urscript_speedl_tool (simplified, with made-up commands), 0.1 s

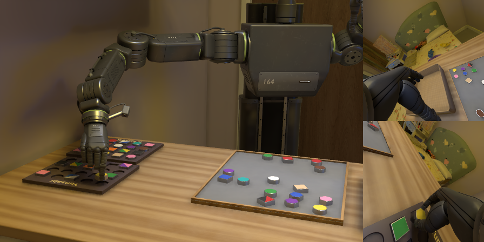R -187 379 1077, -1 100 0, 17 0 -99, 13, tips 12 21 105, 13 57 106, 6 37 56, -8 34 50, -18 34 45. L 423 42 1145, 0 100 0, -5 0 100, 81, tips 13 10 103, 18 -89 104, 3 -90 105, -11 -90 102, -24 -88 86. Base. Camera 415, 0 23 97, 100 -1 0

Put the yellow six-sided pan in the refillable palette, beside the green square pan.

right: speedl(in_tool([0.000, 0.000, 0.030, 0.00, 0.00, 0.00]), a=5)
right: rq_move(255)
right: set_thumb([0.000, 0.000, 0.000])
right: set_index([0.000, 0.000, 0.000])
right: set_middle([0.000, 0.000, 0.000])
right: set_ring([0.000, 0.000, 0.000])
right: set_little([0.000, 0.000, 0.000])
left: speedl(in_tool([0.000, 0.000, 0.000, 0.00, 0.00, 0.00]), a=5)
left: rq_move(0)
left: set_thumb([0.000, 0.000, 0.000])
left: set_index([0.000, 0.000, 0.000])
left: set_middle([0.000, 0.000, 0.000])
left: set_ring([0.000, 0.000, 0.000])
left: set_little([0.000, 0.000, 0.000])
set_base([0.000, 0.000, 0.00])
